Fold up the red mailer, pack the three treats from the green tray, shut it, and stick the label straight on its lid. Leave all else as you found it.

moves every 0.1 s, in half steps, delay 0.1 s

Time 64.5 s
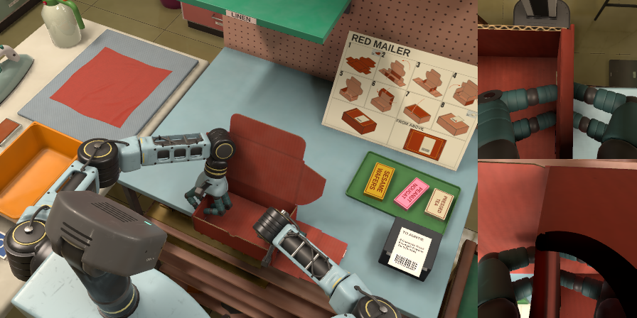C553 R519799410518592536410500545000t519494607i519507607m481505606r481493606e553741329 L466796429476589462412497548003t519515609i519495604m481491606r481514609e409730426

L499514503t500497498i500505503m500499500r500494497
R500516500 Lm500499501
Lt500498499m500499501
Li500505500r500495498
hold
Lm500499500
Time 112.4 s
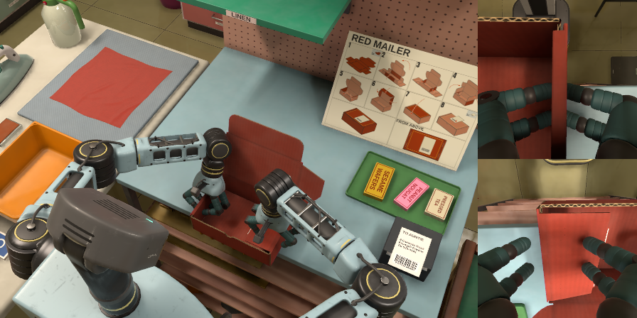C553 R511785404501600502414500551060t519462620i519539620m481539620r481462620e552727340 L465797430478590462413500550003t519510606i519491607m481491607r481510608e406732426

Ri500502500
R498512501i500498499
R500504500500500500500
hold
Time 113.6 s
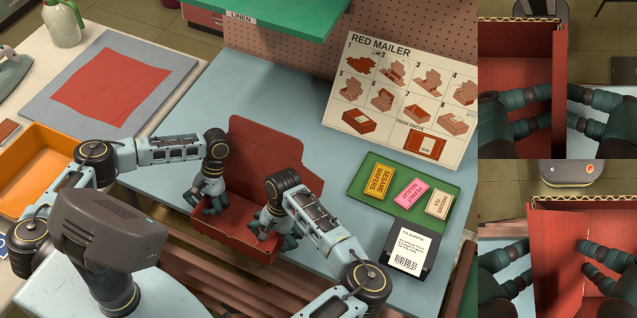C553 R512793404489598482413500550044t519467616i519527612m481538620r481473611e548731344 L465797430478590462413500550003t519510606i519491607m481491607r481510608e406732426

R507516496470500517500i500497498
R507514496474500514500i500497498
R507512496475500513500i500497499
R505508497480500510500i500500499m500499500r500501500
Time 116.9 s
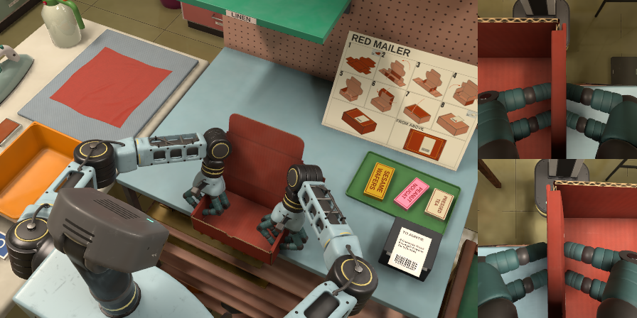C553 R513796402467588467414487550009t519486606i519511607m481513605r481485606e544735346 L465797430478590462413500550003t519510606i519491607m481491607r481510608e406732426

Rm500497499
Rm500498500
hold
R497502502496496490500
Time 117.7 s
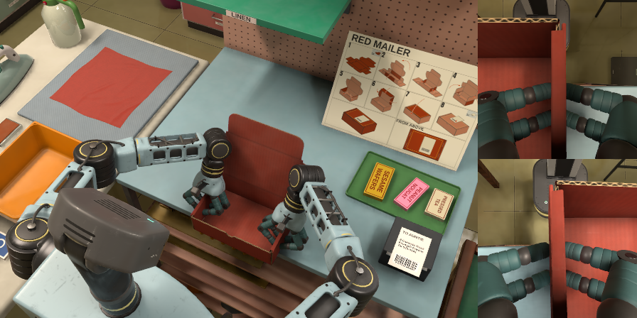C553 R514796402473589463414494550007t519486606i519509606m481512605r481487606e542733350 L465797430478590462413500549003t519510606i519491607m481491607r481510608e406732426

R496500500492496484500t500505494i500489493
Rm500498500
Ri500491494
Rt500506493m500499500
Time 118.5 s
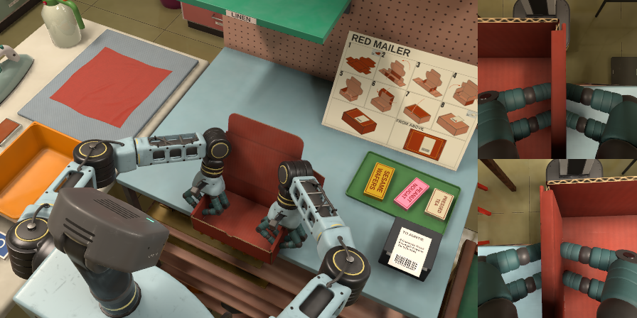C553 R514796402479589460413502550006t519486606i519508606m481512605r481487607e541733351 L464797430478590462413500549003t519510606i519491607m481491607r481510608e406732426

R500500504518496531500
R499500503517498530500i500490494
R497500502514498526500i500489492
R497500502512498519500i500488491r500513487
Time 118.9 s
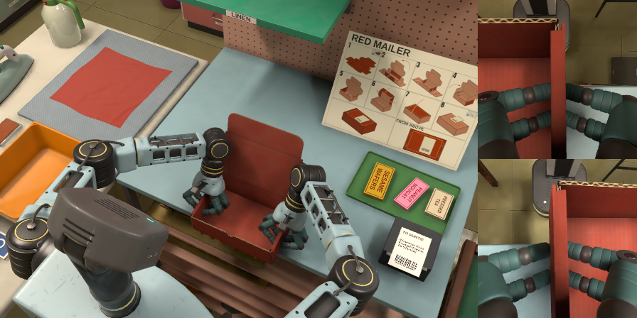C553 R514796403465588468414483549007t519487606i519510608m481512606r481487606e544735346 L464797430478590462413500549003t519510606i519491607m481491607r481510608e406732426

R497500502508496512500
Rm500495493r500513488
hold
R497500499500496496500m500496495
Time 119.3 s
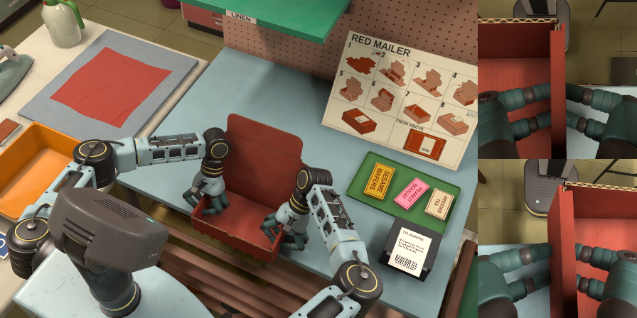C553 R514796403461587470415478549005t519488606i519510608m481509603r481487605e545735345 L464797430478590462413500549003t519510606i519491607m481491607r481510608e405732426

R497500499492496484500m500499499
R497500499486496474500
R499500498483496466500m500499500
R500500500485496469500r500512490
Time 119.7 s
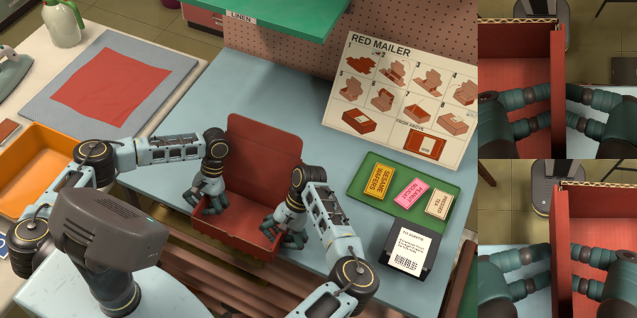C553 R514796403471589464414491549004t519488606i519508607m481509603r481488605e543734348 L464797430478590462413500549003t519510606i519491607m481491607r481510608e405732426

R498500501489496479500i500490493
R498500501t500504493r500511490
hold
Ri500491494
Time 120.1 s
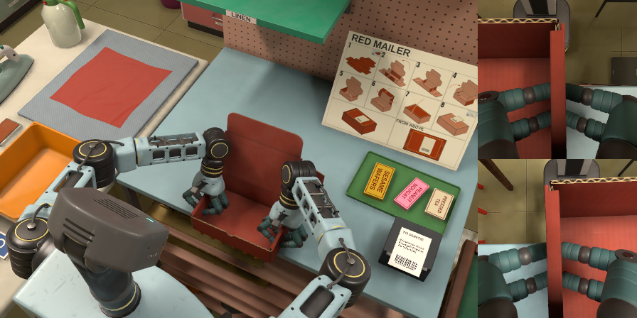C553 R515796403479589460413501549004t519487606i519508606m481510603r481489605e540733351 L464797430478590462413500549003t519510606i519491607m481491607r481510608e405732426

hold
hold
R499504503499496498500t500504494i500493495m500501501r500509492
R502510503499494498500t500501495i500496498m500504503r500506494
R503516505t500500496i500499499m500507504r500504496
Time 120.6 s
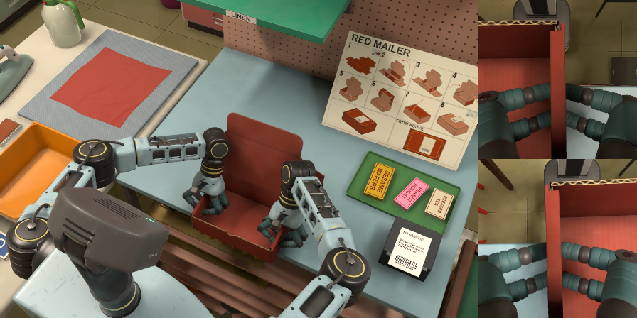C553 R515796403479589460413501549004t519487606i519508607m481510603r481489605e540733351 L464797430478590462413500549003t519510606i519491607m481491607r481510608e405732426

R500518504t500499497i500500501m500507504r500502497
R499518503t500497500i500498498m500504501r500499500
Rt500497501i500499499m500503501r500499502
R500516500m500502500r500499502
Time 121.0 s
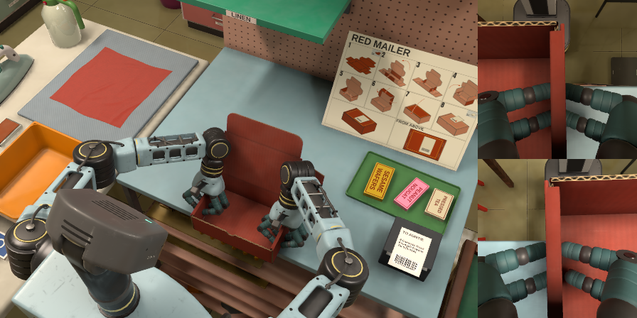C553 R515797404480590462412501548009t519483607i519509607m481517607r481488605e540733351 L464797430478590462413500549003t519510606i519491607m481491607r481510608e406732426

Rt500498501i500500499r500499502
Rt500502501i500497500m500499500r500502501
Rt500502500i500497500m500499500
Ri500498500r500502500
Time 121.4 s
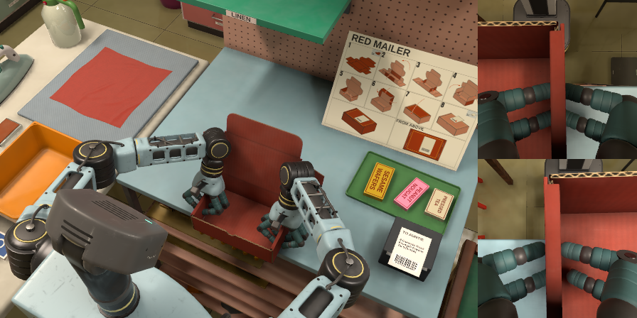C553 R515797404481591463412501548010t519483608i519509607m481518607r481487607e540733351 L464797430478590462413500549003t519510606i519491607m481491607r481510608e406732426

hold
hold
hold
hold
hold
Rr500501500
hold
hold
Rm500501501
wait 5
Rt500501500i500497499m500498499r500502499
R501512497t500504498i500493496m500493496r500507496
Rt500507495i500488491m500488492r500512491
R501514497i500488491
R501518497t500502499i500492495m500498499r500507495
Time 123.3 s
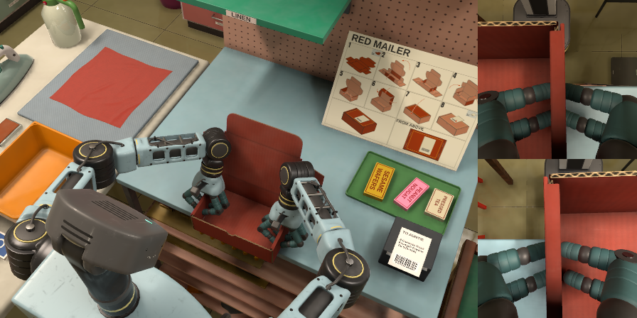C553 R515797404481591463412501548004t519487606i519508607m481510603r481489607e540733351 L464797430478590462413500549003t519510606i519491607m481491607r481510608e406732426

R501522497t500500499i500494496m500503502r500505497
R501526497t500499500i500495497m500505503r500504498
R500530496t500499501i500496498r500503498
hold
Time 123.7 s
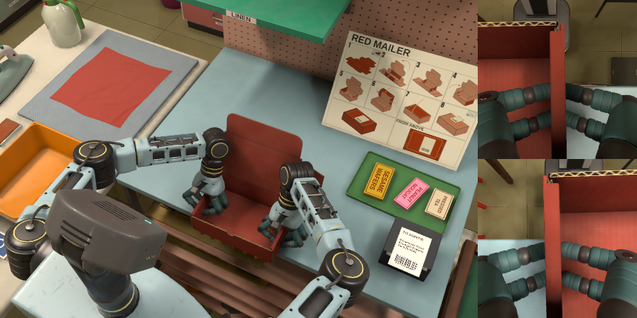C553 R515797404481591464412501548005t519486606i519508607m481513605r481488607e540734351 L464797430478590462413500549003t519510606i519491607m481491607r481510608e406732426

R501526494t500501500i500495497m500500499r500505497
R501518494t500502499i500494497m500498499
R501508494i500494496r500506496
R501500494e490494514
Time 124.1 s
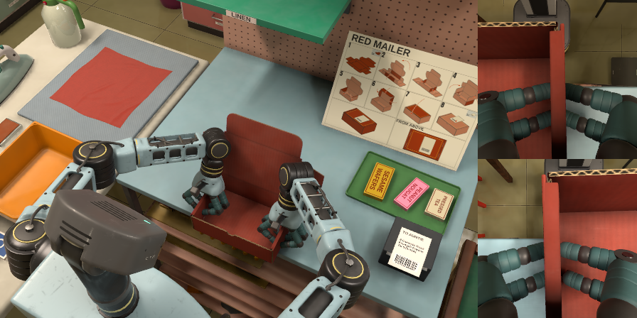C553 R515797404482591464412502548005t519486607i519508607m481513605r481488607e540734351 L464797430478590462413500549003t519510606i519491607m481491607r481510608e406732426

R500492496t500501499r500506497
Ri500494496m500501500r500505497
Ri500494496m500501501r500504497
R499496498t500499500i500494496m500502501
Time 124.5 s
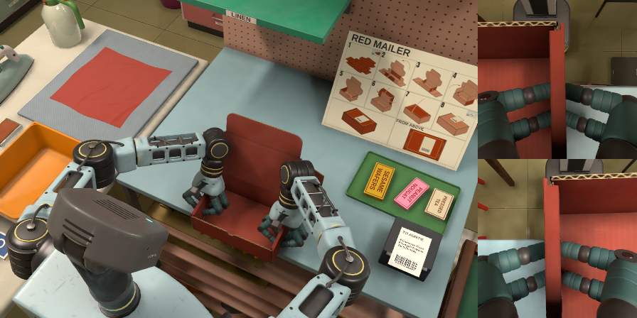C553 R515797404481590461412502548006t519487606i519509608m481513605r481488607e540732352 L464797430478590462413500549003t519510606i519491607m481491607r481510608e405732426

Rr500503497
hold
Rt500501500r500504497
R499498498500498500500t500501500i500496496r500503498 L497510499498502501500t500496497i500508495m500507495r500492494
R500498500503498501500t500498501i500502498m500503501r500499499 L498504501502500499500t500499500i500499500m500500501r500500501
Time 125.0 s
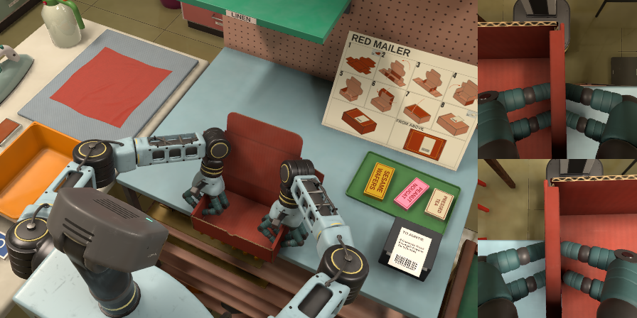C553 R515796404481590460412502548006t519486607i519509609m481514606r481488607e540732352 L464797430478590462413500549003t519510606i519491607m481491607r481510608e405732426

R500496500507498500500t500495502i500509500m500505503r500494501 L498498501503498498500t500502500i500498500m500498500r500502500
R500496500508498502500t500494502i500511500m500506503r500492501 L499492503505496497500t500504500i500496500m500496500r500504500e492488505
R500496500507498500500i500510501r500493502 L499490503505496497500t500508500i500492500m500491499r500508499
Ri500505501r500496501 Lt500510501i500491501m500490500r500509500
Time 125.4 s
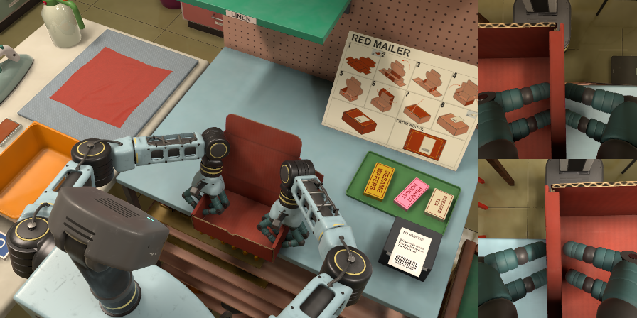C553 R515796404481591463412500547020t519481608i519517608m481519608r481482608e542732350 L465796431480591463412500548010t519513607i519487607m481488608r481514608e404731427

Rm500501501 L499494498502498499500t500506502i500494502m500492501r500505501
Lt500502502i500497501m500497501
hold
hold
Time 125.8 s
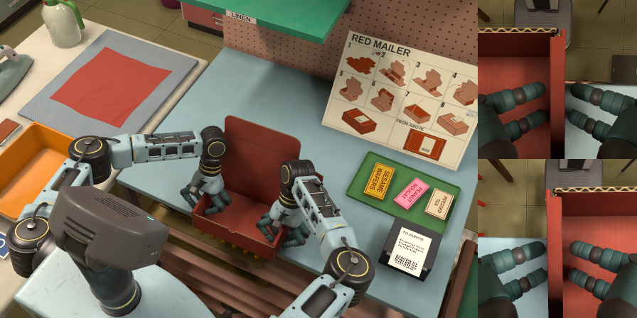C553 R515796404481591464411500546024t519480609i519520609m481520609r481480609e542732350 L465795431481591464412500547024t519520609i519480609m481480609r481520609e403730427

hold
hold
R500500496
R498500494
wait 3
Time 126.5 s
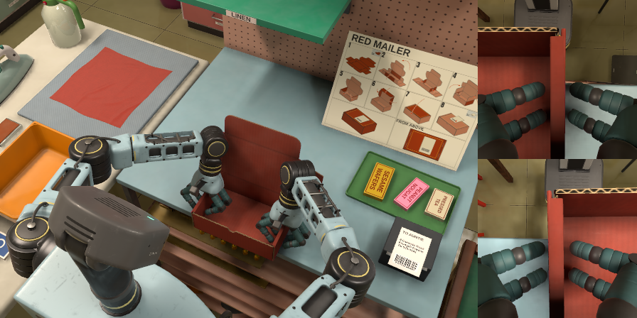C553 R515796404481591464411500546024t519480609i519520609m481520609r481480609e542732350 L465795431481591464412500547024t519520609i519480609m481480609r481520609e403730427

hold
R501496502510500496500 L501498502508500497500
R503496508520500490500 L502496506516500492500
R507494515533500484500 L505496511526500486500
R509496518539500480500 L505496516536500482500
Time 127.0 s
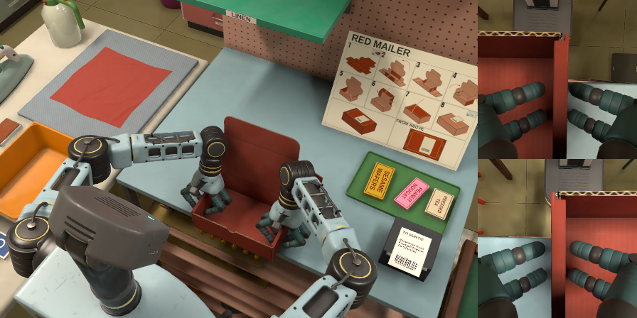C553 R516795405484594469411500546024t519480609i519520609m481520609r481480609e545731348 L465795432483593469412500547024t519520609i519480609m481480609r481520609e401729428

R510496520543500478500 L509496518539500480500
R510498520544500477500 L510496520541500479500
R511498521544500477500 L510496520540500477500
R512498523545500478500 L510498520540500477500
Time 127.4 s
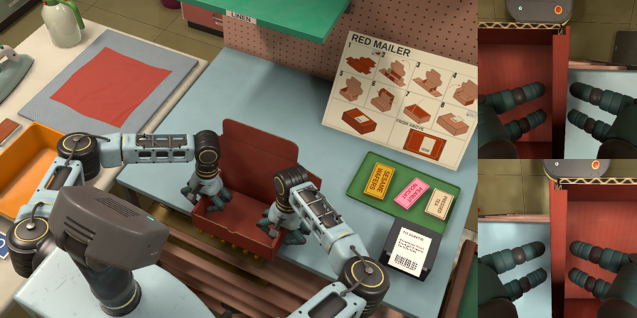C553 R518795409496600492411500546024t519480609i519520609m481520609r481480609e550730342 L467795435494599490412499547024t519520609i519480609m481480609r481520609e394728429

R517498530545500478500 L511500521541500479500
R520498539541500479500 L514500526541500479500
R526498552531500485500 L522498538533500481500
R533498562518500491500e489494519 L527498549526500486500
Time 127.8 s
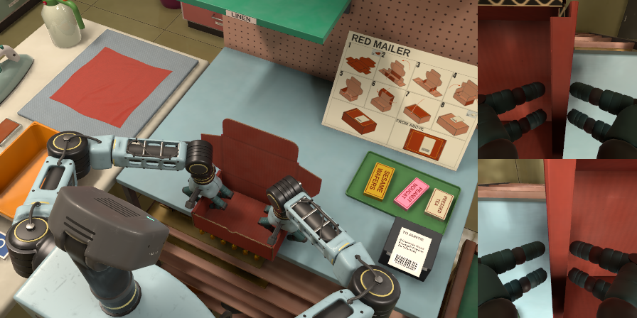C553 R521795415509598516411500546024t519480609i519520609m481520609r481480609e552730339 L469795440506599513411499546024t519520609i519480609m481480609r481520609e390727429

R537498566 L532498558515502490500
R539498568503502498500 L534498561
R539498565502504499500 L534498561503502498500e540494500
R534494557 L533498560502502499500
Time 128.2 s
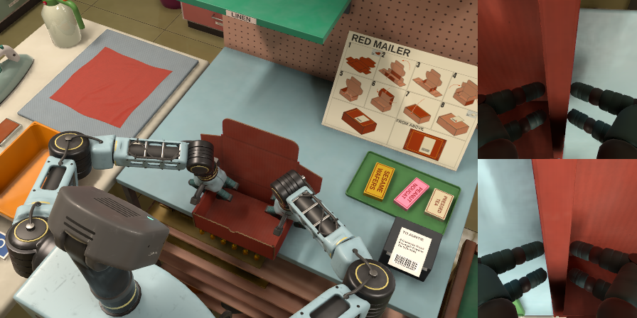C553 R527795426511597521412500547024t519480609i519520609m481520609r481480609e548729344 L475795450511597521412500547024t519520609i519480609m481480609r481520609e394727429

R516476525502504499500 L533498560
R495454489 L529492550502504499500
R476424458 L513474520
R470400441500500500500 L494450483
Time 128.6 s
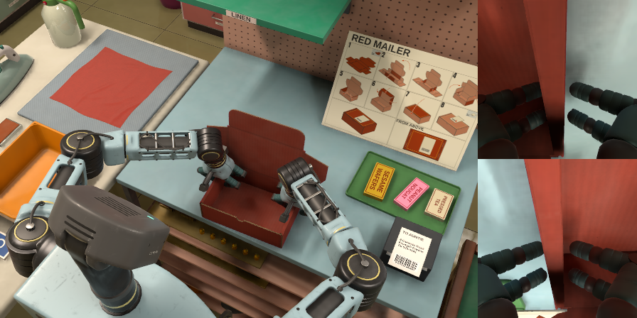C553 R530791430512597521413500548024t519480609i519520609m481520609r481480609e548727345 L480795459511597521413500549024t519520609i519480609m481480609r481520609e401726429

R468386435498500501500e533452467 L477418456
R474384426495500503500 L465394442
R497394417489500505500 L459380439
R524406407482500509500 L450378437e451448505
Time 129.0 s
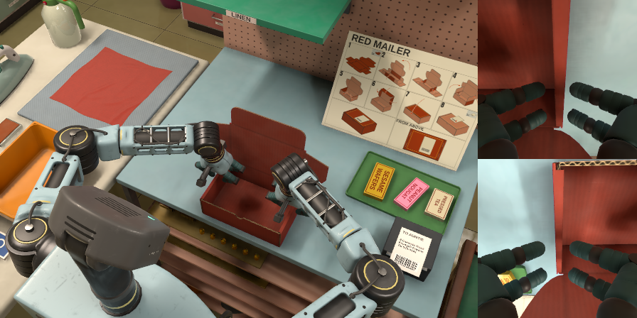C553 R525773419511597521413500548024t519480609i519520609m481520609r481480609e554719338 L477782453512597522413500549024t519520609i519480609m481480609r481520609e393721430

R550424400475500513500 L437382443e439448501
R567440396472500515500 L419388452
R569458407472500516500 L400400466
R559472422475500513500 L384410479
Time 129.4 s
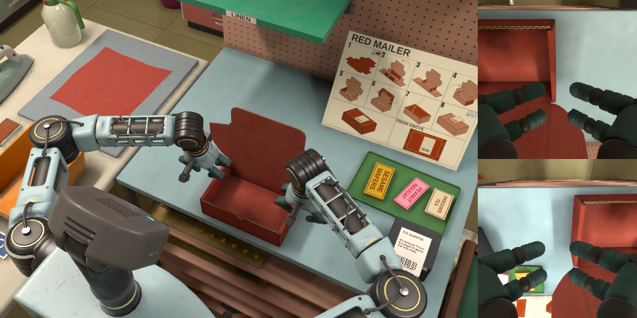C553 R533761404505599510413500548024t519480609i519520609m481520609r481480609e560715327 L466763445513597522413500549024t519520609i519480609m481480609r481520609e381713429

R539484449 L373422493
L366432502
R505498490496500500500 L361444508501498502500
L358452515
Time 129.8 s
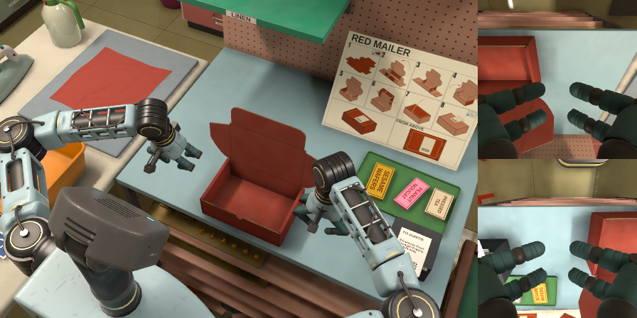C553 R539759396500600501413499548024t519480609i519520609m481520609r481480609e561715322 L447750444513597522413501549024t519520609i519480609m481480609r481520609e362710423

L355462519
R499498498 L358468522
L374478521
L395484517500500500500
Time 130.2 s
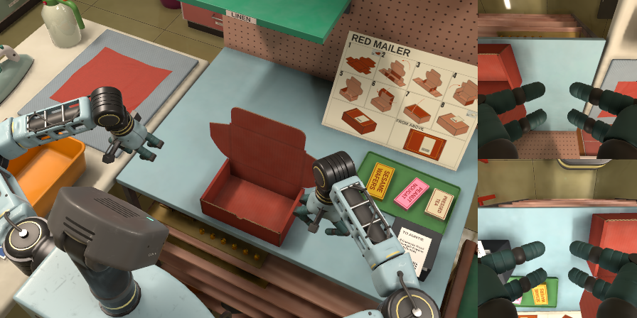C553 R539759395500600500413500548024t519480609i519520609m481520609r481480609e561715323 L424744447513597523413500549024t519520609i519480609m481480609r481520609e344710411

L432492512
hold
L488498500
hold
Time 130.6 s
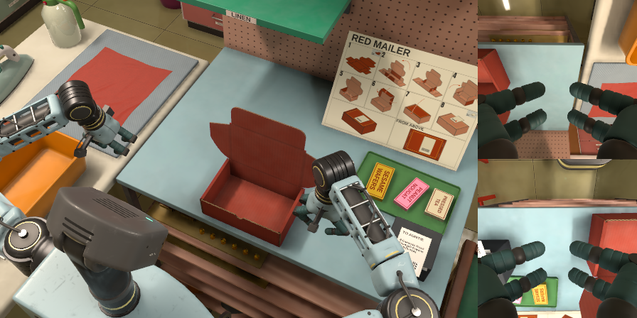C553 R539759395500600500413500548024t519480609i519520609m481520609r481480609e561715323 L413742449514596523413501549024t519520609i519480609m481480609r481520609e339710405

hold
hold
hold
hold
L501498497
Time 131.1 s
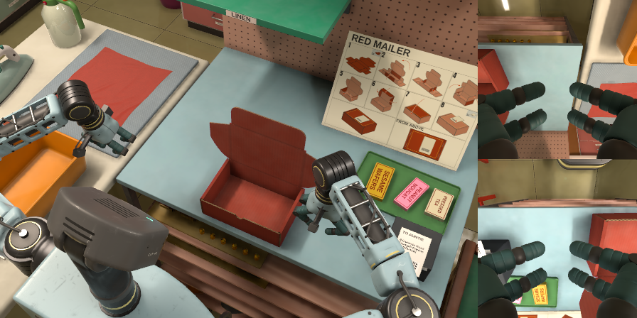C553 R539759396500600500413500548024t519480609i519520609m481520609r481480609e561715323 L413742449513597523413500549024t519520609i519480609m481480609r481520609e339710405

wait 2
Lt500502503i500498503m500498503r500502503
Lt500511513i500489513m500489513r500511513
Lt500526520i500472521m500472521r500528521
Lt500536518i500461519m500461519r500539519
Lt500534509i500466511m500466511r500534511
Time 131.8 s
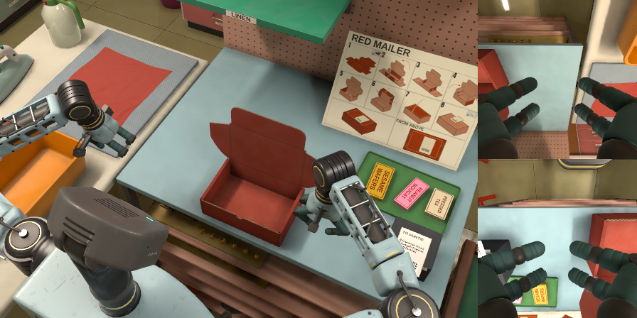C553 R539759395500600500413500548024t519480609i519520609m481520609r481480609e561715323 L413742449513596523413500549072t519545629i519456629m481456628r481543629e339710405

Li500481503m500481503r500520503
Li500490499m500490499r500510499
Li500495499m500495499r500505499
Lm500497500
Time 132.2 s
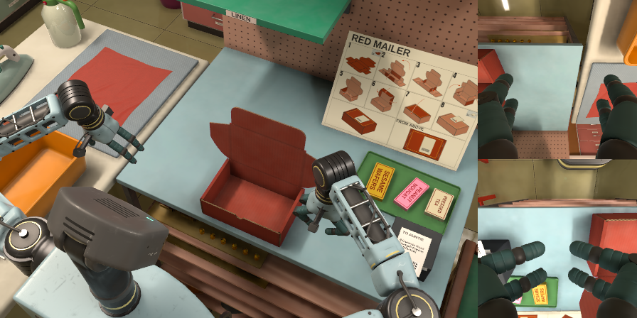C553 R539759395500600500413500548024t519480609i519520609m481520609r481480609e561715323 L413742449513597523413500549112t519566631i519436631m481436631r481564631e339710405

Rt500498503i500501503m500501503r500498503
Rt500489513i500511513m500511513r500489513
Rt500474521i500528521m500528521r500472521
Rt500464519i500539519m500539519r500461519
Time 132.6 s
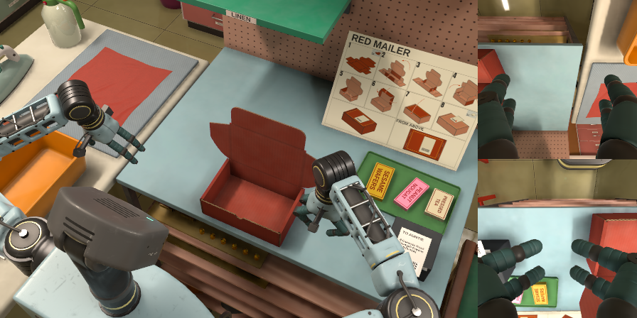C553 R539759395500600500413500548046t519468622i519530621m481531621r481469621e561715323 L413742449513597523413500549112t519566631i519434631m481434631r481566631e339710405

Rt500466509i500534510m500534510r500466510
Ri500519503m500519503r500481503
Ri500510499m500510499r500490499
hold
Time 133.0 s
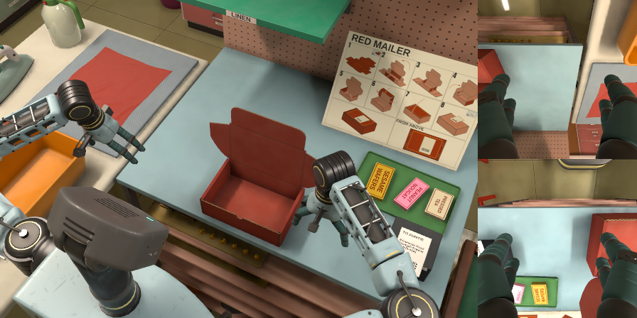C553 R539759395500600500413500548112t519435631i519563632m481563632r481437631e561715323 L413742449513597523413500549112t519566631i519433631m481434631r481566631e339710405

Rr500497500
B502498502
Ri500501500m500501500 B507491506
B515480512
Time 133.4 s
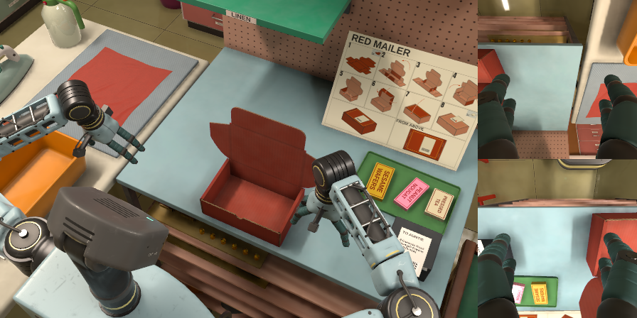C553 R539758396501600500412500548112t519434631i519565631m481566631r481434631e563715324 L413742449513596523412501548112t519566631i519433631m481434631r481566631e340710405

B524469518
B531460524
B536454528
B539450531
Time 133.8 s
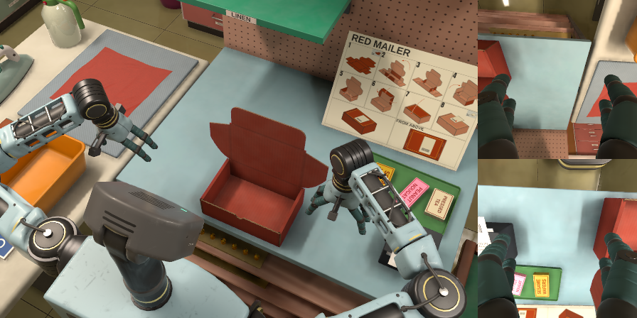C553 R554759406500600500409500542112t519434631i519566631m481566631r481434631e581715335 L425742450511597524410500543112t519566631i519433631m481434631r481566631e354710402

B541448532
B541448532
B538451530
B534456527
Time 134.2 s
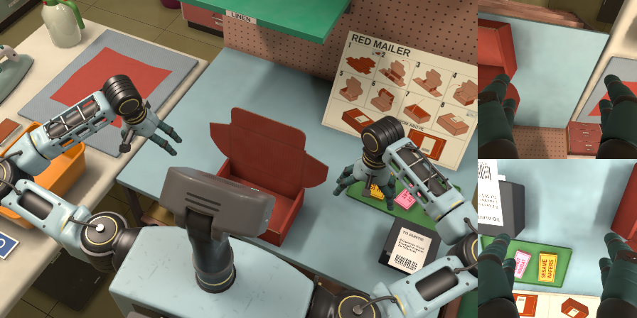C553 R572759421500600500406500534112t519434631i519566631m481566631r481434631e606715353 L439742454509597525406500534112t519566631i519433631m481434631r481566631e373710398

B529464523
R494496496500500500500 L494498496500500500500 B522472517
B513483511
L492500496
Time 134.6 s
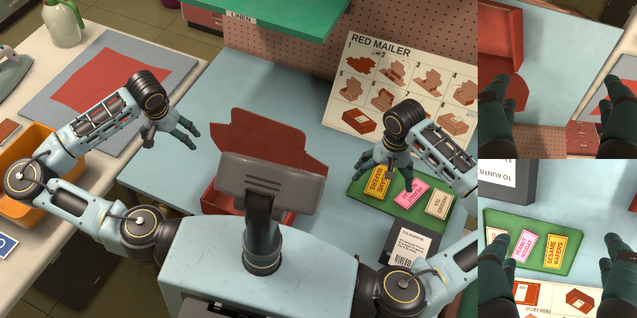C553 R582759431500600500404500529112t519434631i519566631m481566631r481434631e619715364 L448742456507597525404500529112t519566631i519433631m481434631r481566631e384710397

hold
hold
hold
hold
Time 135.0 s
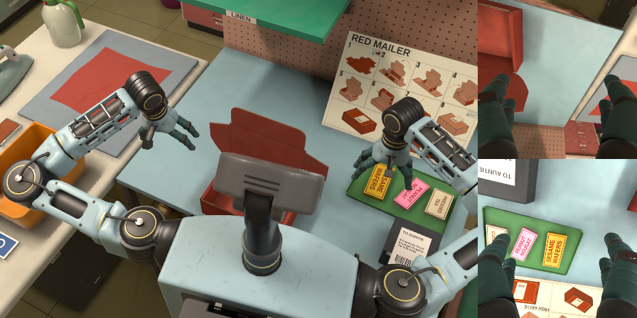C553 R581758430500600500404500529112t519434631i519566631m481566631r481434631e619715364 L446742455508597525404500529112t519566631i519433631m481434631r481566631e384710397

hold
hold
hold
hold
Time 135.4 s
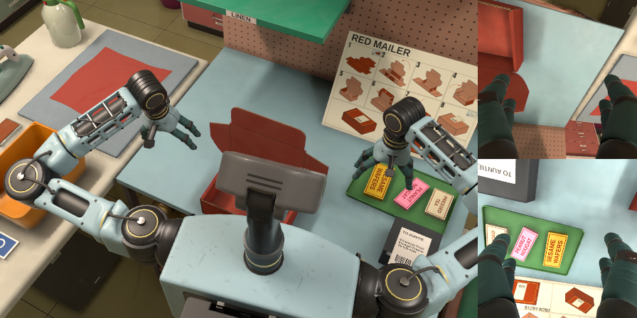C553 R582759430500600500404500529112t519434631i519566631m481566631r481434631e619715364 L447742456508597525404500529112t519566631i519433631m481434631r481566631e384710397

hold
hold
R503502501500502500500t500501500i500499500m500499500r500501500
R504514511500508500500t500512500i500488500m500488500r500512500
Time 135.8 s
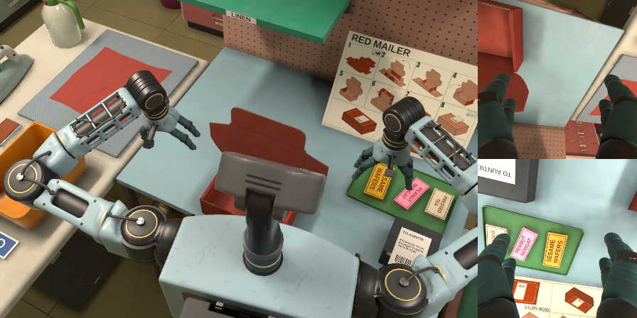C553 R582759431500600500404500529112t519434631i519566631m481566631r481434631e619715364 L447742456508597525404500529112t519566631i519433631m481434631r481566631e384710397

R508530527500516500500m500488500
R515556548500526500500t500511500i500489500m500489500r500511500
R523576564500530500500t500511499i500489499m500489499r500510499
R531592572500526500500t500511500i500489500m500489500r500510500
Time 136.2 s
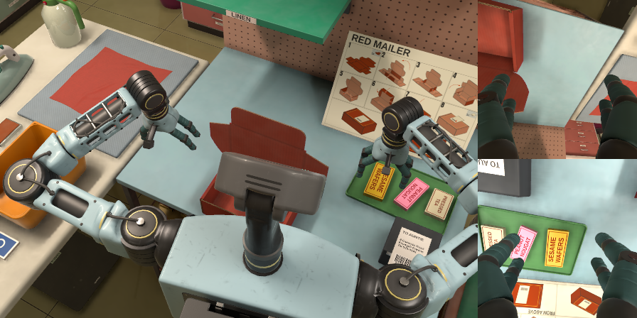C553 R584766437500600499408500540087t519449631i519552631m481552631r481448632e616718368 L447742456508597525404500529112t519566631i519433631m481434631r481566631e384710397

R532598571502518499500t500500499i500499500m500499500r500501500
R531592561t500507500i500488500m500488500r500512500
R526578548t500503500i500496500m500496500r500504500
R519550527
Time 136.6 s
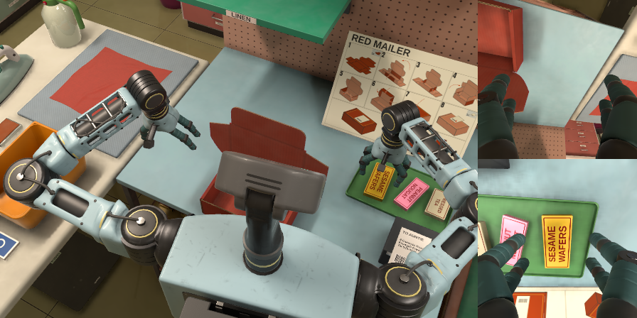C553 R588781448500600499412500547069t519457631i519543631m481543631r481457632e611723375 L447742456507597525404500529112t519566631i519433631m481434631r481566631e384710397

R509526514t500506500i500493500m500492500r500507500
Rt500499500i500501500m500501500r500500499
Rt500499500
R501500497
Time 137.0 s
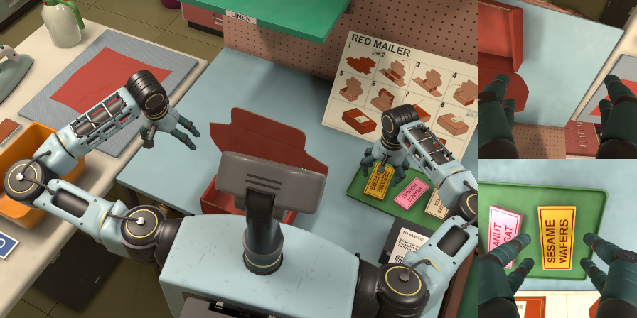C553 R589784450500600500412500547067t519458631i519541631m481541631r481458631e609724376 L447742456508597525404500529112t519566631i519433631m481434631r481566631e384710397

hold
hold
R501498497
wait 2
R501514497
R504532499500502500500
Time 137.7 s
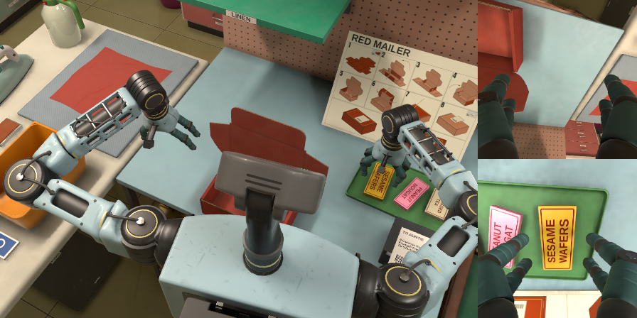C553 R590785450500600500412500547069t519457631i519543631m481543631r481457631e610725376 L447742456508597525404500529112t519566631i519433631m481434631r481566631e384710397

R501544497
R502544499
R499542498e493508505
R501536497e493510505
